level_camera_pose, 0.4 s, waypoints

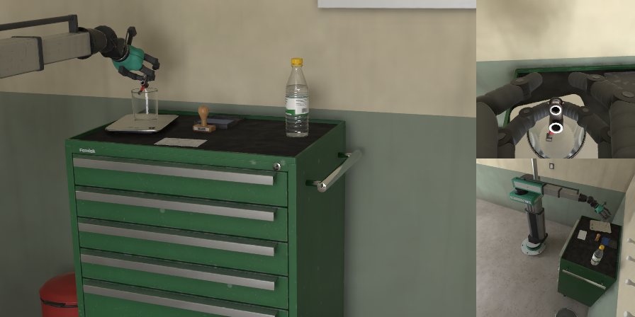R -282 341 2350, 36 49 79, 91 -1 -41, 27, tips 19 -21 147, 18 22 147, -18 13 144, -18 -13 144. Camera 502, -1 25 97, 100 2 0
R429585837536549579591499459027t500500500i500500500m500500500r500500500

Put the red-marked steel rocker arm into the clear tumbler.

R429594838536548580591499459027m500483492r500517492
